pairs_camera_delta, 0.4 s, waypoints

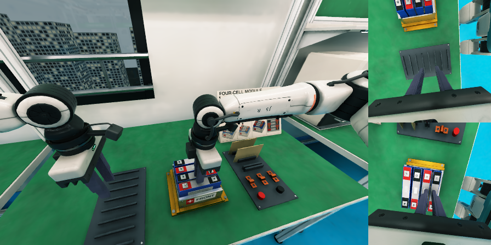R 51 186 423, -1 81 58, 23 57 -79, 14. L -224 183 356, 0 82 58, 23 56 -80, 38. Base. Camera 521, 0 -82 -58

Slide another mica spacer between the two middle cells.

R: position x=+39 y=-39 z=+3 rotation rx=+0.1 ry=+0.0 rz=+0.0 grip=+3 | L: position x=+0 y=+0 z=+0 rotation rx=+0.2 ry=-0.2 rz=+0.2 | base forward=+0 left=+0 turn_left=+0.0
